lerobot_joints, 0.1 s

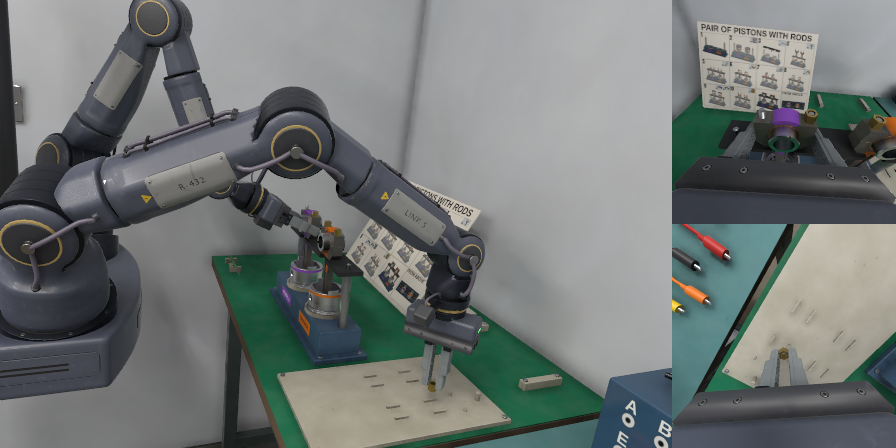R joints 12 60 -1 58 -22 59 -39, 617 -327 49, 1 0 -100, -61 79 0, 12. L joints -49 45 -32 128 26 -45 -7, 528 83 195, 91 -2 -42, -2 -100 0, 74. Torso joints 551. Base. Camera 152 -910 484, 39 88 -25, 92 -38 10
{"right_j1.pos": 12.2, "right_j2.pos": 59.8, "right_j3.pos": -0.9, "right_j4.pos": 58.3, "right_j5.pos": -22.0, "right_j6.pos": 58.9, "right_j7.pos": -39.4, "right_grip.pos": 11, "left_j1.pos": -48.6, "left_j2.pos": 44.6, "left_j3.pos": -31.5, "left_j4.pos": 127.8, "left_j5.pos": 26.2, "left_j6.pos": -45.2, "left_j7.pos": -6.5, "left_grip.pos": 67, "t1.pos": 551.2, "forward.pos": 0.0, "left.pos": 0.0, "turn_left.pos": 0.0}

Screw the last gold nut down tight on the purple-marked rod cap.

{"right_j1.pos": 10.9, "right_j2.pos": 55.0, "right_j3.pos": 1.6, "right_j4.pos": 59.4, "right_j5.pos": -23.4, "right_j6.pos": 63.6, "right_j7.pos": -48.3, "right_grip.pos": 0, "left_j1.pos": -48.7, "left_j2.pos": 44.6, "left_j3.pos": -31.5, "left_j4.pos": 127.7, "left_j5.pos": 26.3, "left_j6.pos": -44.9, "left_j7.pos": -6.7, "left_grip.pos": 58, "t1.pos": 551.0, "forward.pos": 0.0, "left.pos": 0.0, "turn_left.pos": 0.0}
